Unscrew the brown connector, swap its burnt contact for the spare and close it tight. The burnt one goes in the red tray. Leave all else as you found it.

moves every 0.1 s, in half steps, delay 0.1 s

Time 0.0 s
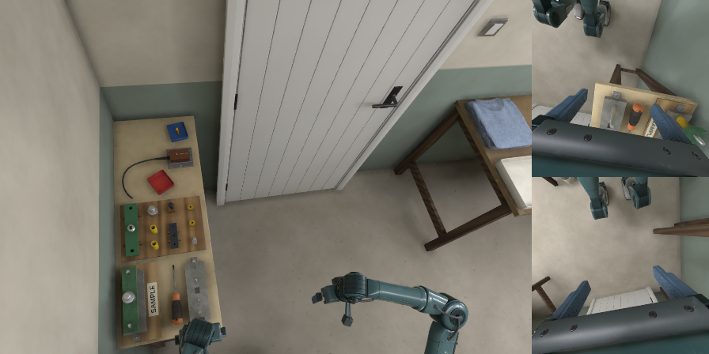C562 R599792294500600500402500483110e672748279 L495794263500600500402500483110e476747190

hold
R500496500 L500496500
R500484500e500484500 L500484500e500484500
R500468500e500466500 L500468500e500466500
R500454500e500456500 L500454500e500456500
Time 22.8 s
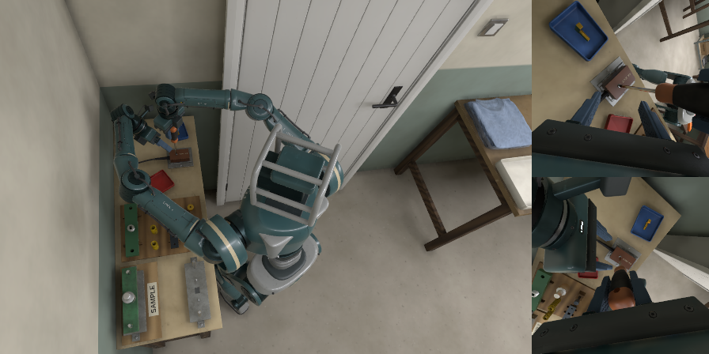C562 R454781435501600502542498591033e529730435 L445802434558581497564452440066e437750366

R500504500500430500500
hold
R500504500500496500500
hold
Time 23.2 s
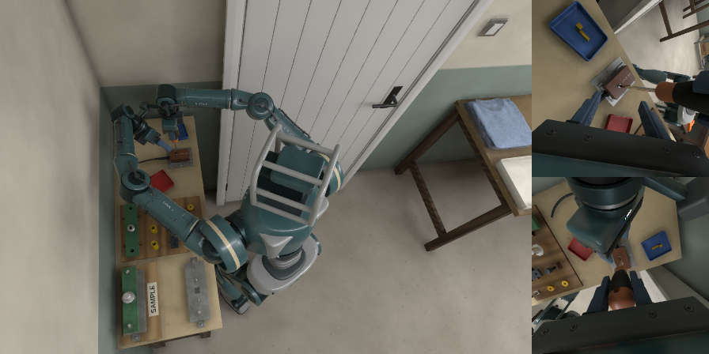C562 R454781434500600502491498600033e530730436 L445802434558581496564452440066e437750366

R500504500500492500500
R500504500500454500500
R500504500500414500500
R500504500500394500500
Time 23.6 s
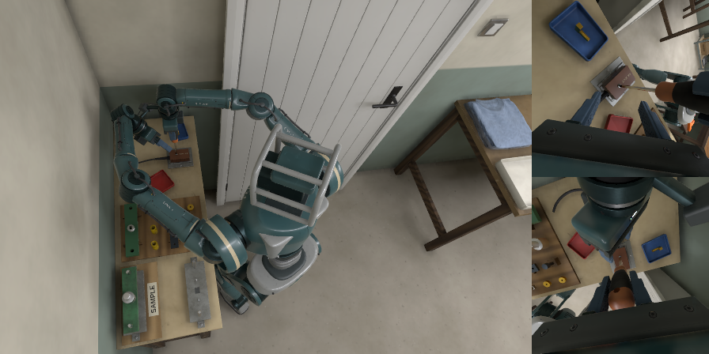C562 R454781434500600502484498599033e530730436 L445802434558581497564452440066e437750366

R500504500500392500500
R502504501502390501500
R502504501502390501500
R501504503500390500500
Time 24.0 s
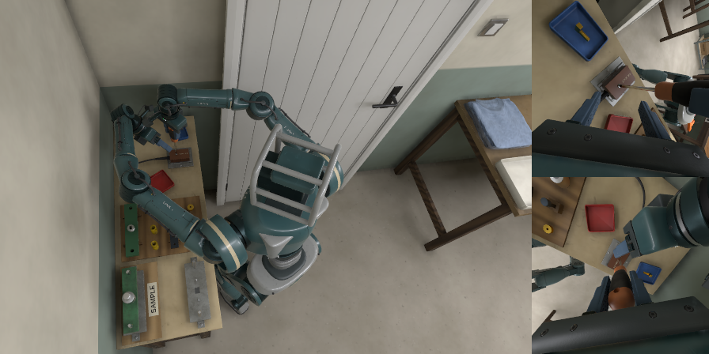C562 R455781434499600501420498560033e531732439 L445802434558581497564452440066e437750366

R501504503500390500500
R501504503502390501500
R499504502502398501500e501502503
R499504502500434500500
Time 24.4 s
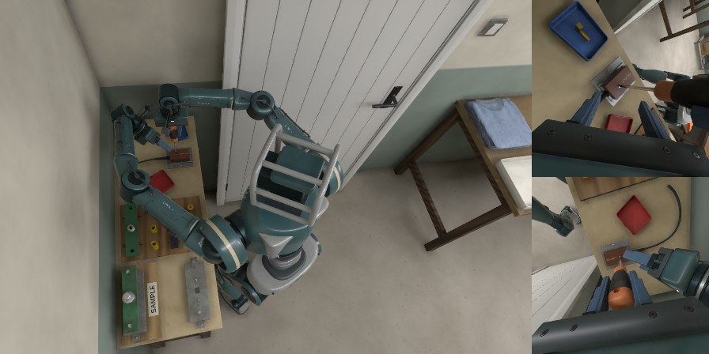C562 R455781434498600500402498482033e531734440 L445802434558581496564452440066e437750366

hold
hold
hold
R499504502500454500500
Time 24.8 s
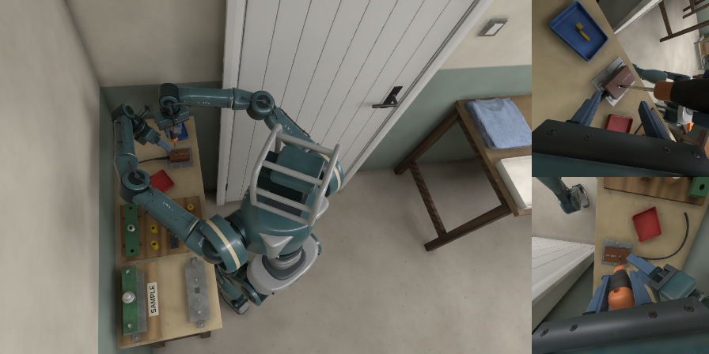C562 R455781434499600499416498446033e531734440 L445802434558581497564452440066e437750366

R499506502500410500500
R499506502500394500500
R499504502500402500500
R499496502500442500500
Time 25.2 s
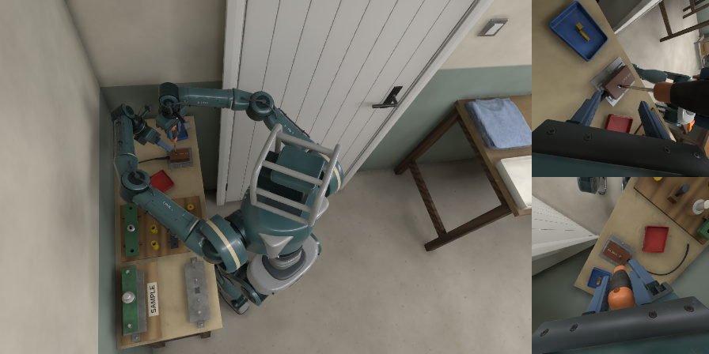C562 R455781435499600498454498411033e530735441 L445802434558581497564452440066e437750366

R500490500500490500500
R501488498500548500500
R501494498499594502500
R499498497500614500500
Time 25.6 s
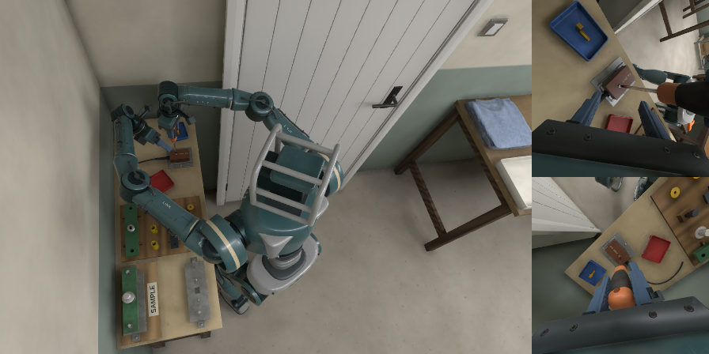C562 R455779435500600498463498407033e530735440 L445802434558581496564452440066e437750366

R499500497500618500500
R499500497500618500500
R498498499499618502500e504484495
R498500499500618500500
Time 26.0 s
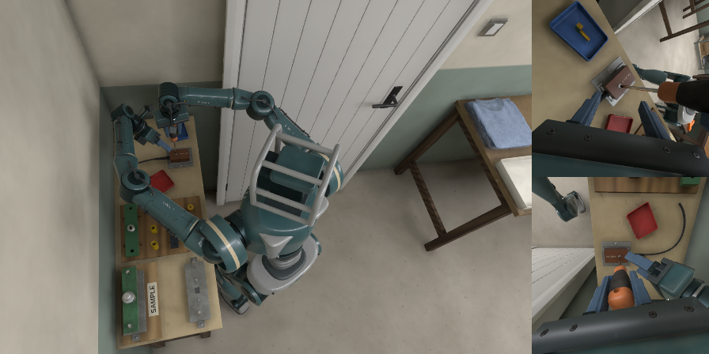C562 R455779434498600500405498468033e531733440 L445802434558581496564452440066e437750366

R498500499500618500500
R498500499500620500500
R497498501499618502500
R497498501499618502500
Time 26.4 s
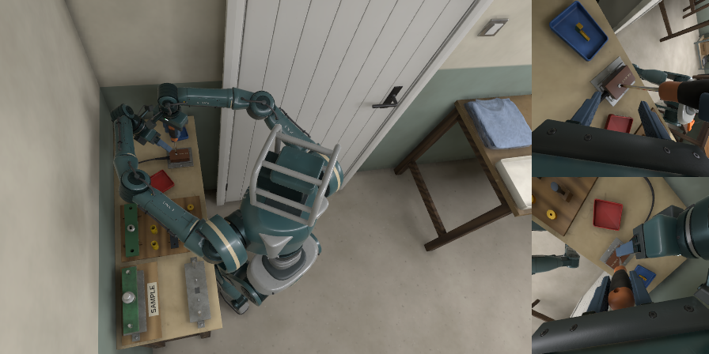C562 R455779434499600501416498554033e531731438 L445802434558581496564452440066e437750366

R497500501498618499500
R497500501498618499500
R499500502500618500500e498488487
R501500503500618500500
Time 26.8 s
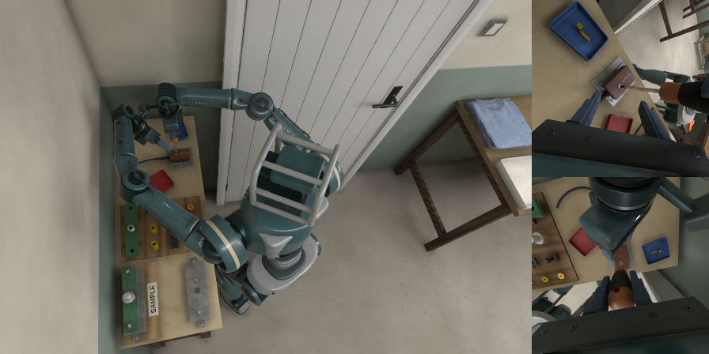C562 R454779434500600501489499599033e530730436 L445802434558581496564452440066e437750366

R499500502500618500500
R499500502500618500500
R501500503500618500500
R504498501500618500500
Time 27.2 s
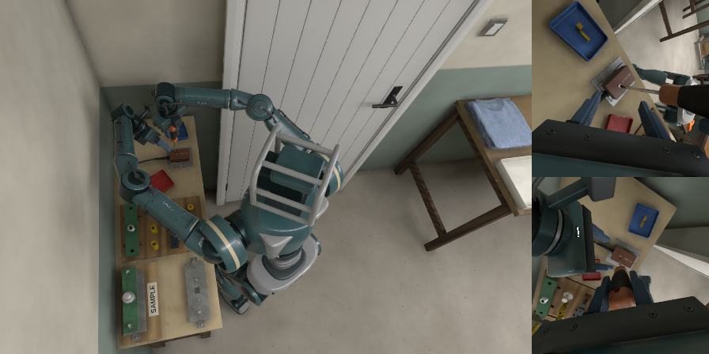C562 R454779435501600501561499579033e529728434 L445802434558581496564452440066e437750366

R503498503500616500500
R502500501498618499500
R502502501498608499500
R502508501
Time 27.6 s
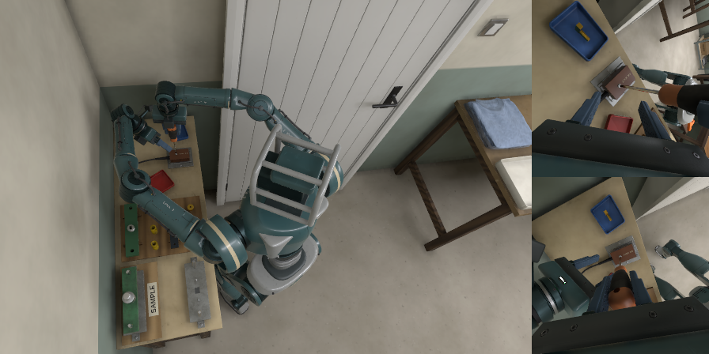C562 R455779435501600500600499491033e529727433 L445802434558581496564452440066e437750366

R500514500500500500500
R498512499500450500500e497502501
R498506499500422500500
R498506499500444500500
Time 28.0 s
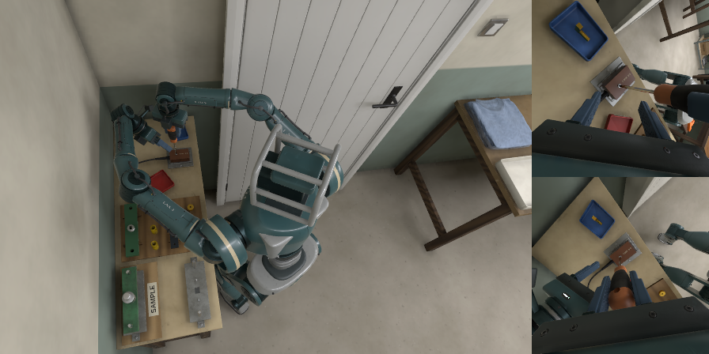C562 R455780435501600500598499482033e529727433 L445802434558581497564452440066e437750366

R500506500500478500500
hold
hold
R498506499500450500500
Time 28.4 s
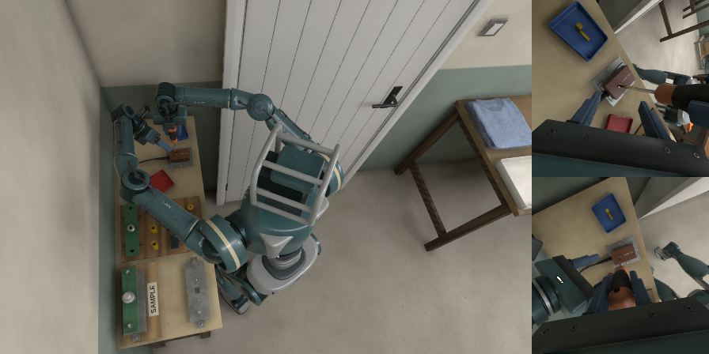C562 R455780435501600500600499507033e529727433 L445802434558581496564452440066e437750366

R496506499500400500500
R496506499500382500500
R498506499500380500500
R498506499500380500500
